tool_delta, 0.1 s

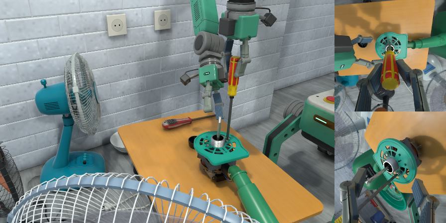R 132 378 710, 3 71 -70, 50 60 63, 81. L 164 235 666, 0 100 -2, 51 -2 -86, 24. Base. Camera 788, 0 46 89, 100 0 0

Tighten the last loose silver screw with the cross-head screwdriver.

R500500500500500500500 L501499502501499558476 B500500500
